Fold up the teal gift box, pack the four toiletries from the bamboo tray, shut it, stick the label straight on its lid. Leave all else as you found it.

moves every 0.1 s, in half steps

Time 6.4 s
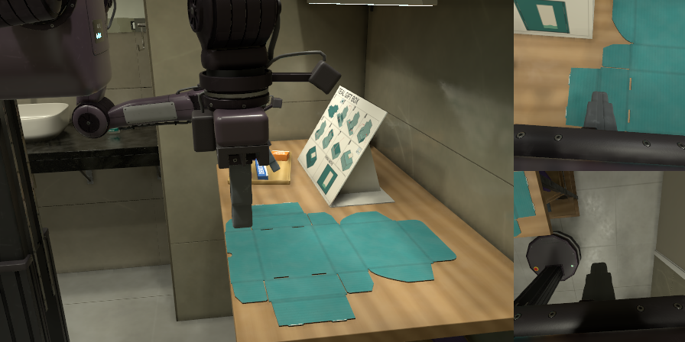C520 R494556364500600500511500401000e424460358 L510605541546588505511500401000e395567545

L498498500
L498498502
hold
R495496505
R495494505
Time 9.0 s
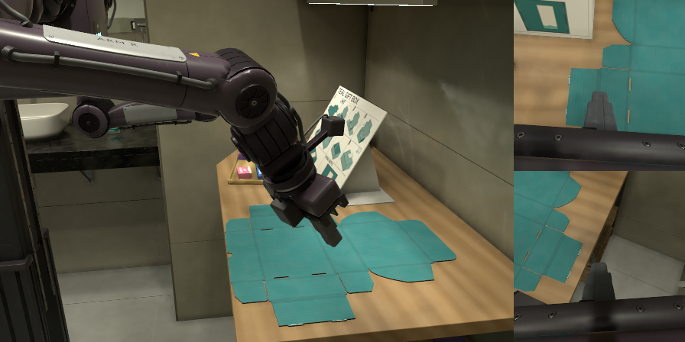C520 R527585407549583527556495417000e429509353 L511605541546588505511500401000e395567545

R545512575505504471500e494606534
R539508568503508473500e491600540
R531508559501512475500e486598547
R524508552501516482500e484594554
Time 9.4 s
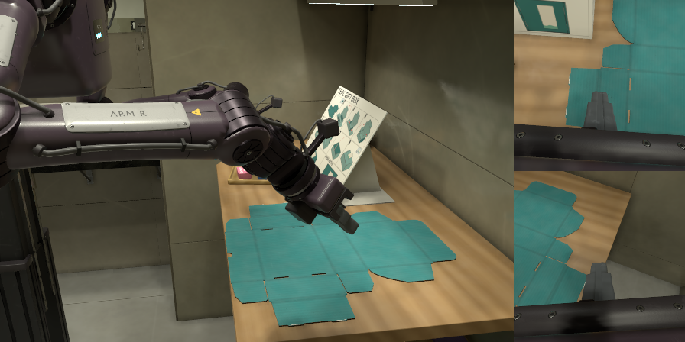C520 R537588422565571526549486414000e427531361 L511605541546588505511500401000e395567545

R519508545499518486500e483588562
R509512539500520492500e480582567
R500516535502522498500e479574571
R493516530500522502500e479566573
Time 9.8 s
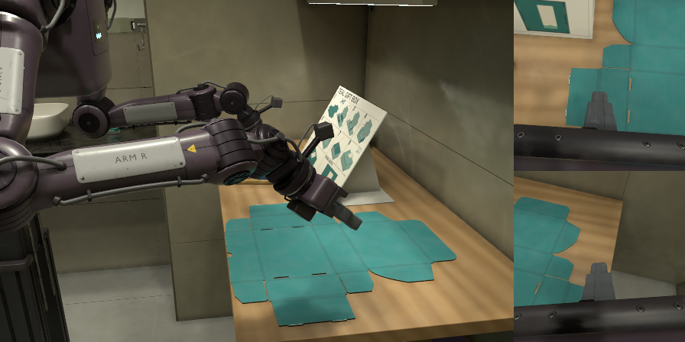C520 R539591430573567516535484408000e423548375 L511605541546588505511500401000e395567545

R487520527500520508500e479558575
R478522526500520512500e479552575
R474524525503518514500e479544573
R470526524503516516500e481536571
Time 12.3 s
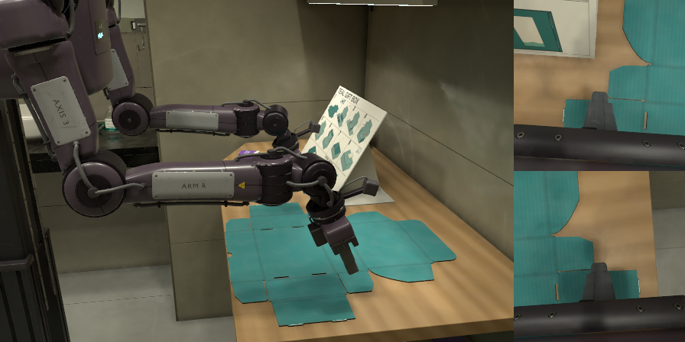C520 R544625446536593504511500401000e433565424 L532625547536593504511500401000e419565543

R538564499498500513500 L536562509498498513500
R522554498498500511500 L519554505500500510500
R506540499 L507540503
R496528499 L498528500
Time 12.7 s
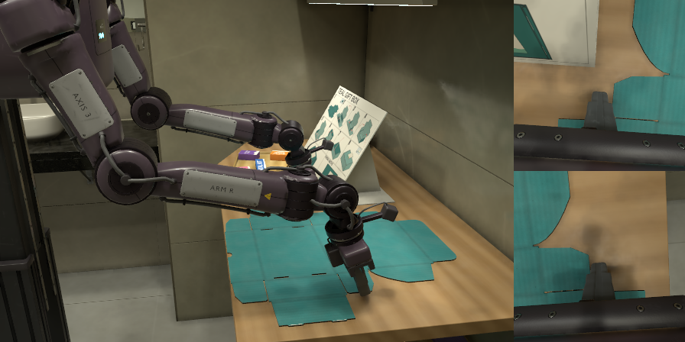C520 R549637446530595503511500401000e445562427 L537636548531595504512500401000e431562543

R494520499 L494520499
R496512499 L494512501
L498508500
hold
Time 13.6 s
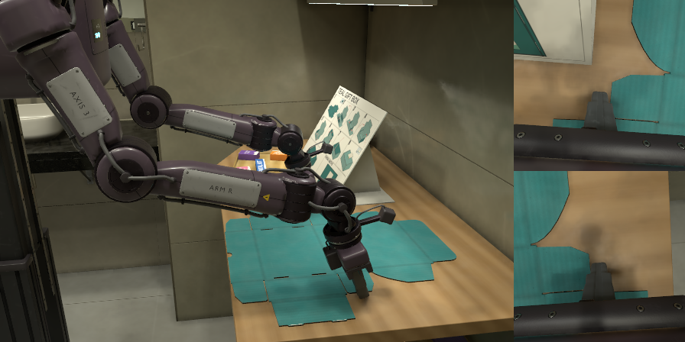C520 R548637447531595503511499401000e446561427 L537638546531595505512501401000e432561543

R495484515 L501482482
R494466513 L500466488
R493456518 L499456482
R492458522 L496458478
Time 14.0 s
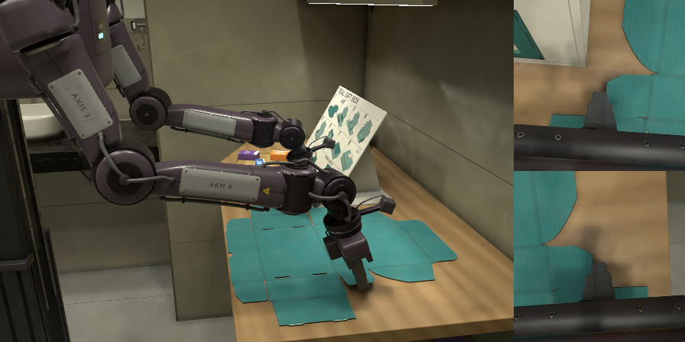C520 R548632448531595502511499401000e444562427 L537632544531595505512501401000e431562542

R493464526 L497464474
R496474521 L500472478
R499502492 L499500506
R503530463 L494530536
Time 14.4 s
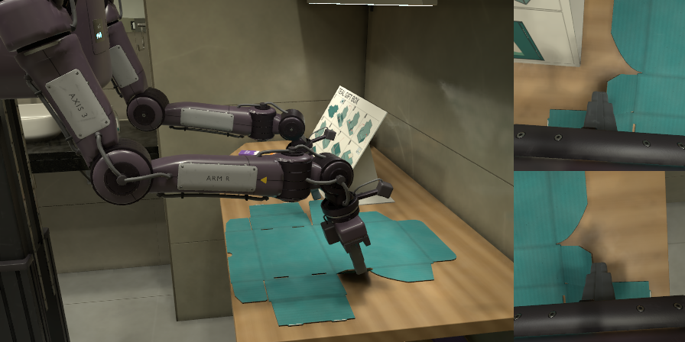C520 R548627450531595503511499401000e443562427 L537627542531595504512501401000e430562542

R503548463 L495548538
R500548480502500500500 L496550521
R495532497 L496532503
R496510509 L498508490
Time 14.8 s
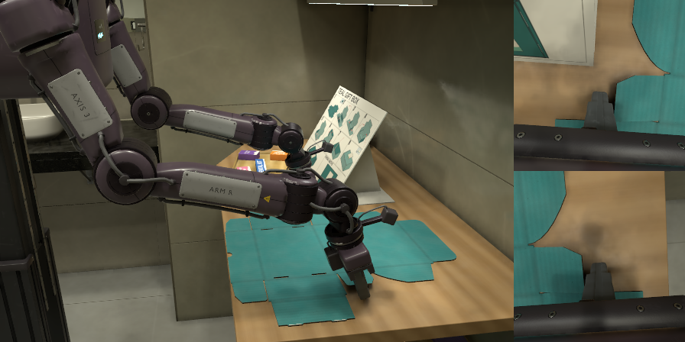C520 R548637445530595504511500401000e445562427 L537637547531595504512500401000e431562543

R495498517 L499498482
R495496519 L499496482
R497482515 L499482486
R496466511 L500466488
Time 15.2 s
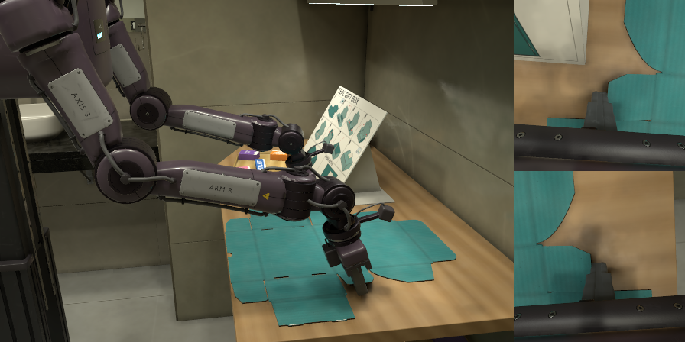C520 R548636448530595504511500401000e445562427 L537636544531595504512500401000e431562542

R495458517 L499458482
R494456523 L500456476
R495460527 L501458471
R494464532 L502464467
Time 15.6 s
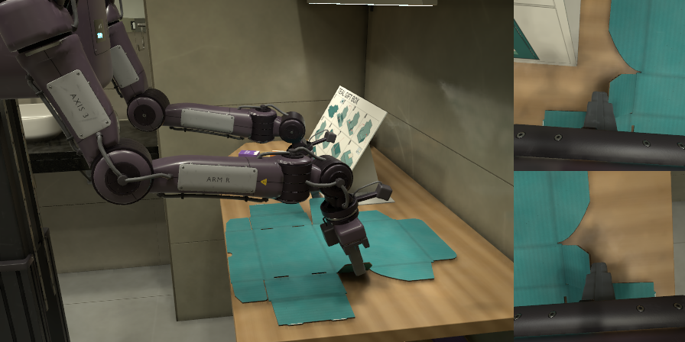C520 R547627453530595504511500401000e443562428 L538627539531595504512500401000e430562541

R495472538 L503472463
R494480542 L504480458
R494500544 L502500455
R493518548 L501518453
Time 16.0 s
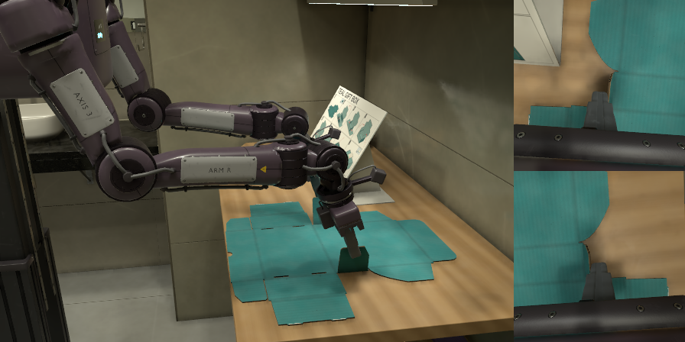C520 R547624462530595504511500401000e444562431 L539624530531595504512500401000e431562539

R491528550 L503530451
R493530548 L505532450
R493542540 L502536459
R497542527 L503538473
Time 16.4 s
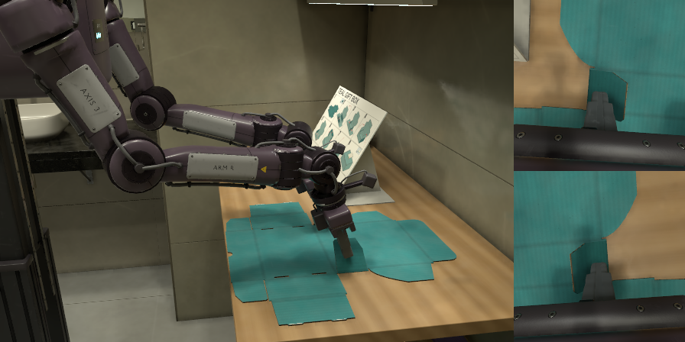C520 R545631472530595504511500401000e447560435 L540631520531595504512500401000e435560535

R497534515 L499536486
R495528505 L497528494
R496514499 L496514501
hold
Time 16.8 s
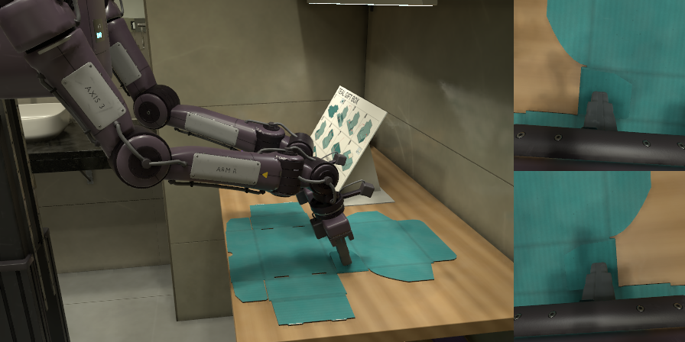C520 R545636474531595504511500401000e448559437 L540636518532595504512500401000e437559534

hold
R500474478498500502508 L495474525500500502510
R502442455500500502528 L493442552500500502528
R506440432 L492440575
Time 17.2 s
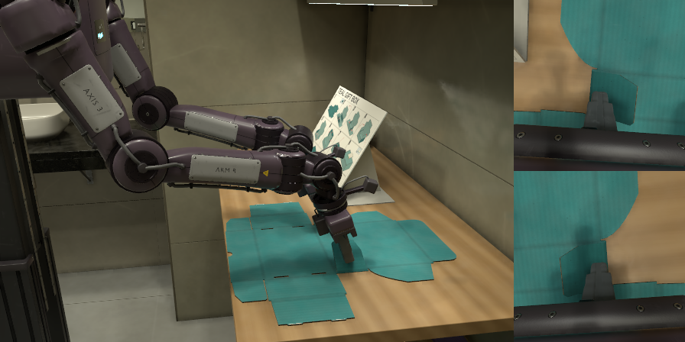C520 R546630470530595504511501401000e446561434 L540630523531595504512500401000e434561536

R501464418500500500540 L483464583498500500540
R491486420500500502540 L474486576496500501537
R479496431503500504540 L465496563496500503540
R464504440503500504540 L453502552496500503531
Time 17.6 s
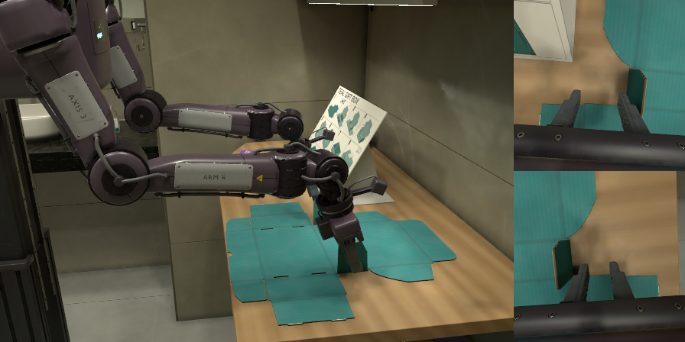C520 R544626453529596505511502401035e440563429 L535626539530595502512498401058e428563540

R453504444503500504540 L443504545496502503537
R446506449505500503540 L436506538496502503500
R443508458505500503531 L436508530496500503500
R447510467503500504500 L443510521496500503500
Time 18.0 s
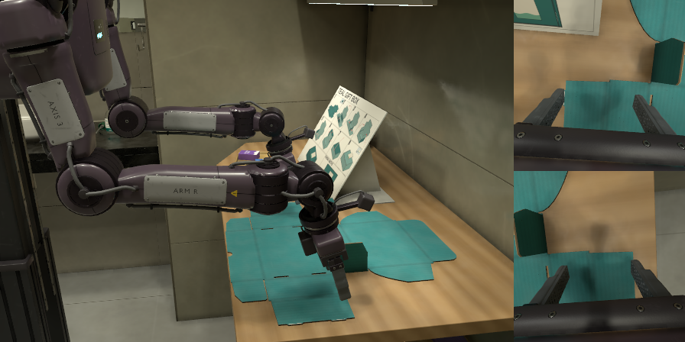C520 R533628442526596508511505401093e429566427 L522627548528596498511495401095e416566539

R457512476503502504500 L452512513496500503500
R465520484 L461520507
R468528490 L466528504
R472532493 L470534504
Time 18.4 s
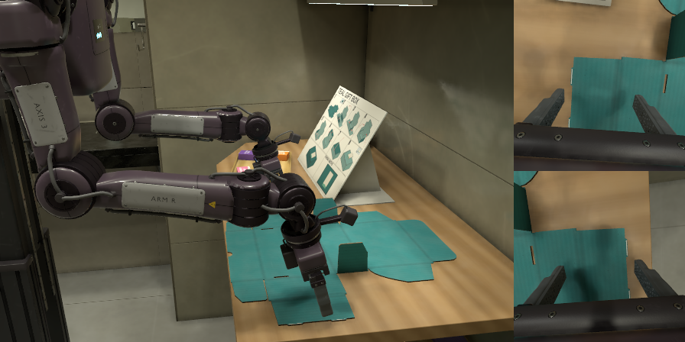C520 R525632438525596509510507401095e422567427 L513632550527596497511494401095e409567537

R477534494 L476534500
R483524497 L484522499
L494508499
hold
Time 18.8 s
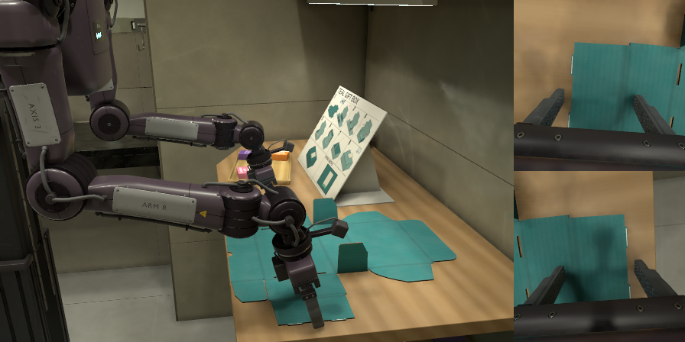C520 R522637437525596509511506401095e419567426 L510637550527596497511494401095e407567538

hold
R497502507 L500498492
R494502513 L501498486
R495502517 L499500484
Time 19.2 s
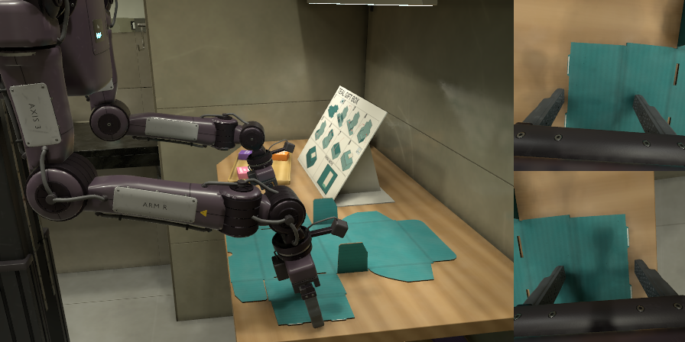C520 R522637438525596508510506401095e419567426 L510637548527596497511494401095e407567538

R495498517 L498496488
R495484515 L499482492
R496468513 L500468492
R499460514 L499462486
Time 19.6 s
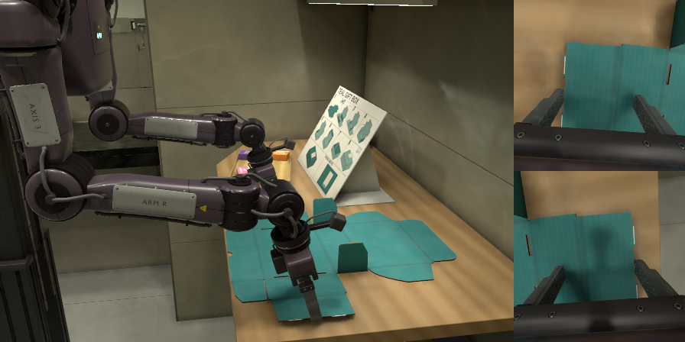C520 R522634440525596508510506401096e418567426 L510634547527596498511494401097e406567538

R497460519 L498462480
R497464525 L499464474
R496472523 L500472476
R499500494 L497502507
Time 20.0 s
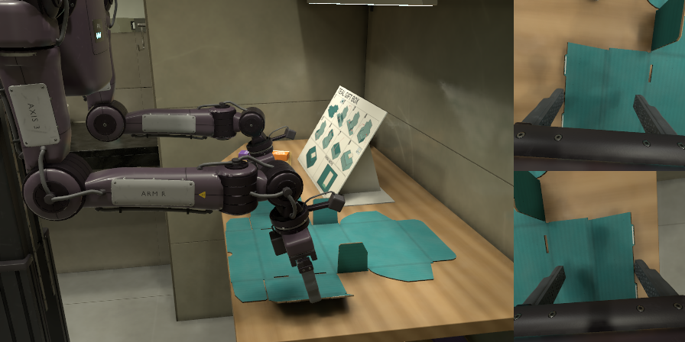C520 R521626443525596508510505401096e418567427 L510626544527596498511495401096e405567537

R503530461 L493532540
R505546462 L495548540
R502548479 L498550521
R498532498 L496534501
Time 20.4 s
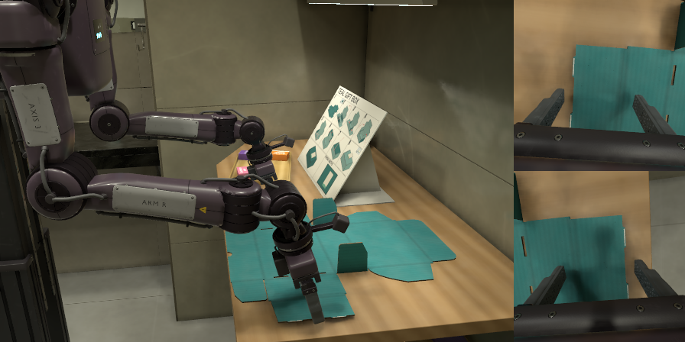C520 R522635437525596509511507401095e419567427 L510635550527596497511494401095e407567537

R496510509 L498510490
R495500517 L499500484
R495496519 L499496482
R497482515 L499482486
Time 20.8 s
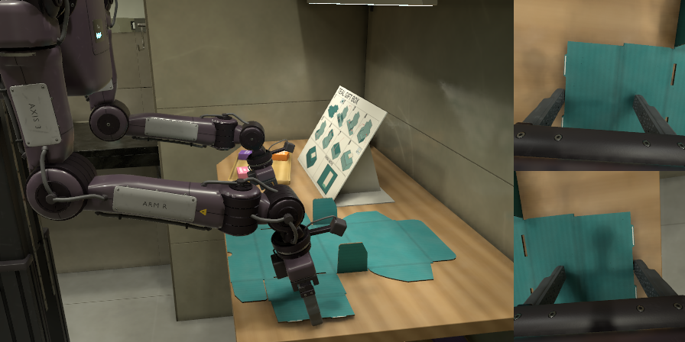C520 R522636440525596509510506401095e419567427 L510637547527596497511494401095e407567537

R498466511 L500466488
R497458519 L500456480
R495456525 L499456474
R492458534 L500460465
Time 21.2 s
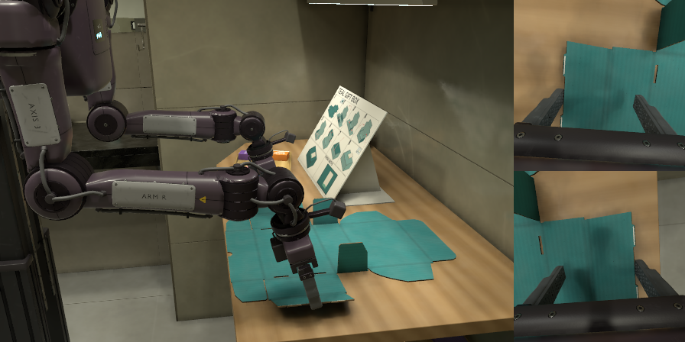C520 R521628442525596508510506401096e418567427 L510628545527596498512494401096e405567537

R493464540 L503464461
R494472544 L502472457
R493482548 L503482453
R493500552 L505500448
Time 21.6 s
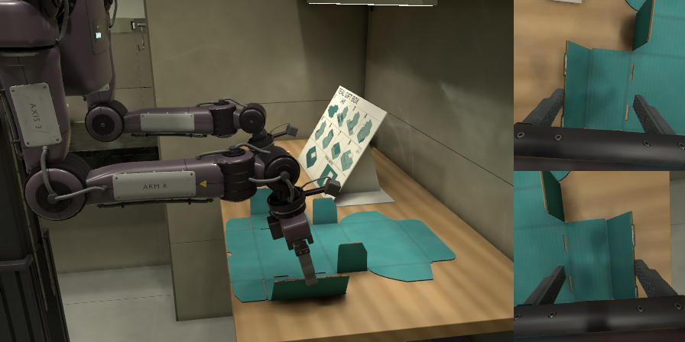C520 R520622451525596508510506401095e418567427 L511622536527596498511494401096e405567537

R494516554 L504516446
R494524554 L504524444
R492526554 L504526446
R493530548 L504532455
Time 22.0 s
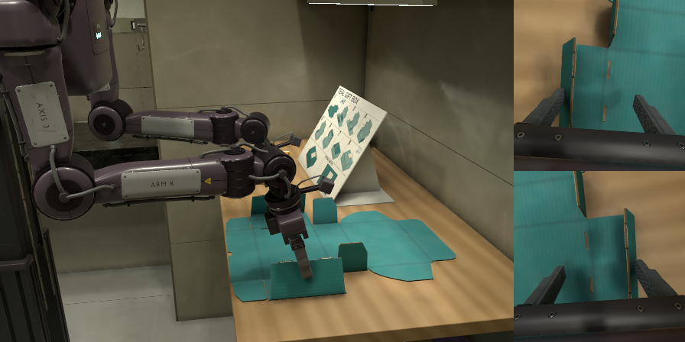C520 R519626462525596508510506401095e420567426 L512627525527596498511494401095e408567538

R494538536 L502536465
R496536521 L500536478
R498530511 L498532490
R497518505 L498518498
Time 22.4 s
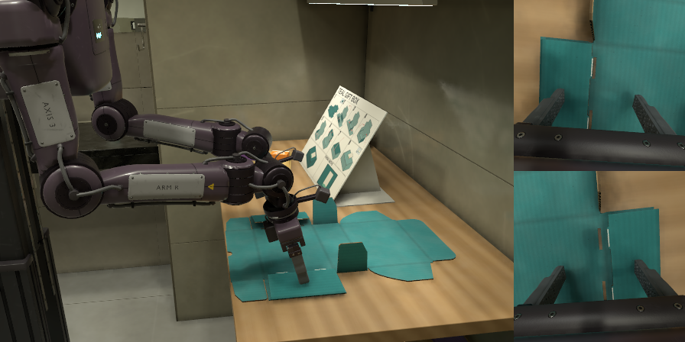C520 R519634467525596508510506401095e422567427 L513634519527596498511494401095e410567537

L498506500
hold
hold
R487476474502500489500 L483474530500500488500
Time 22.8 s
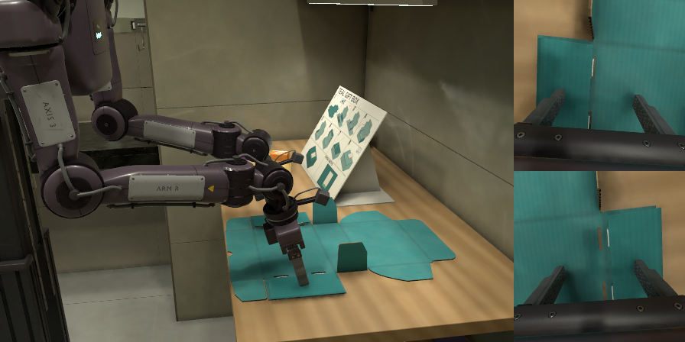C520 R519635467525596509510506401095e422567427 L513635519527596497511494401095e410567537

R476456448504500477500 L464454556501498475500e420502537
R458470437504502469500 L442470560504498469500
R447498443504502465500 L435498545504498467500
R455518464503502473500 L449518524501498473500
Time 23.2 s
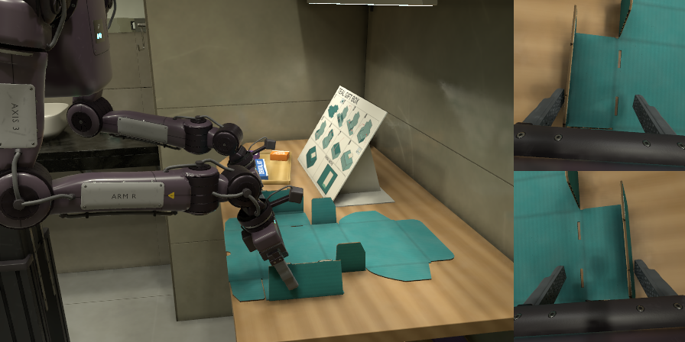C520 R511630456545589511511506401095e404566416 L502630531547588500511494401095e389566546

R471526485503502481500 L470526504501498482500
R487528496501502486500 L486528499501500486500
R492524500500500488500 L491524498502500487500
R492514510 L492514489
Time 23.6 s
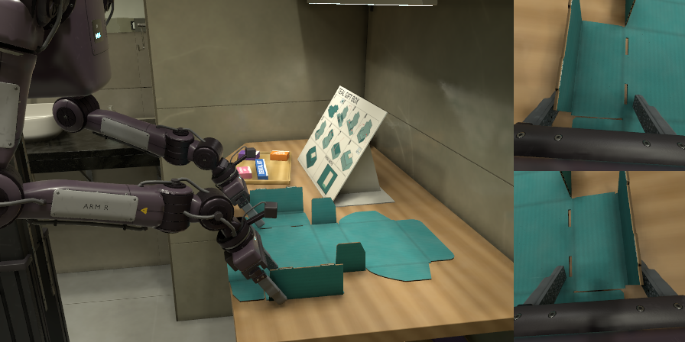C520 R507636454555583511511506401095e397564412 L498636531557582501511494401095e382564549

R492500520 L496500480
R493484518 L499482482500500498500
R496470511502500500500 L500470488
R497464515 L499464484
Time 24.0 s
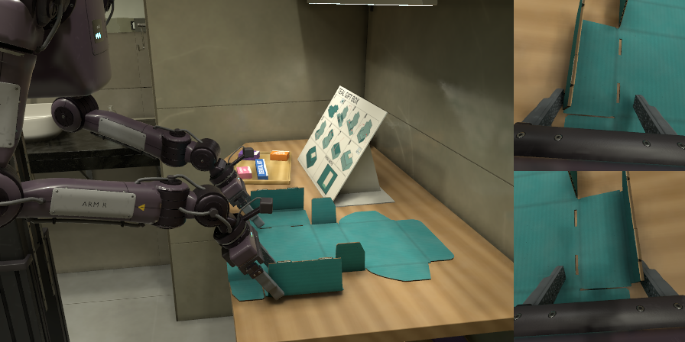C520 R506633457556582511511506401096e397564412 L498633529558581502511494401096e382564548

R497462519 L498462480
R495462525 L500462476
R494470523 L500470476
R498500502 L499498496
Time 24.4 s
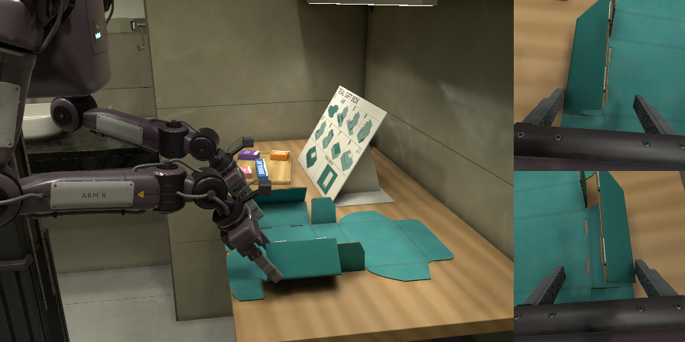C520 R506626460557582510510505401096e397564412 L498626525558581502512494401096e381564548

R500528480 L496528521
R501540473 L495540525
R500536480 L495536519
R497524494 L497526505
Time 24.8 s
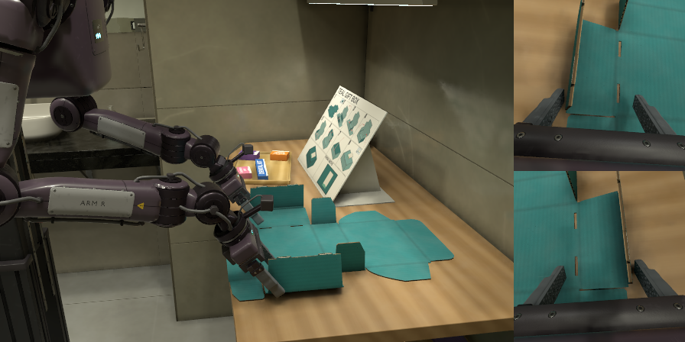C520 R506633455556582512511506401095e396564412 L498633530558581501511494401095e381563549

R497510507 L499512494
R496490513 L500490488
R497474515 L499474484
R495466519 L500466480
